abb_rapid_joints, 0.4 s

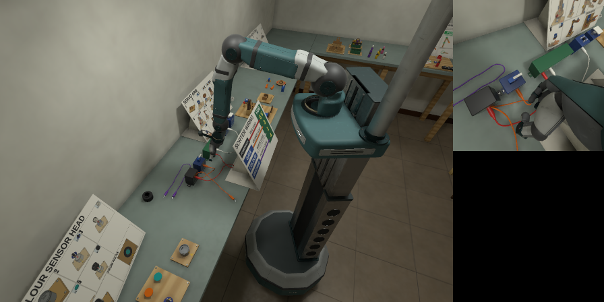R joints 21 73 103 -6 77, 491 -124 110, 22 54 -81, -1 -83 -56, 14, tips 17 26 106, 17 67 107, 6 44 74. Torso joints 943. Base. Camera 430 766 1043, -2 -72 -70, -100 3 0
MoveAbsJ [20.7,73.0,102.9,-6.2,77.4], vmax, fine, tool0;
g_MoveTo 14.0;
Set_thumb [17.0,26.5,106.0];
Set_index [17.5,67.1,107.5];
Set_middle [6.5,43.8,73.8];
Set_torso [943.4];
Set_base [0.0,0.0,0.0];

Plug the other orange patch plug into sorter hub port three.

MoveAbsJ [14.5,65.4,112.5,-13.1,46.6], vmax, fine, tool0;
Set_thumb [17.1,26.2,106.0];
Set_index [17.5,67.1,107.4];
Set_middle [6.5,43.9,73.6];
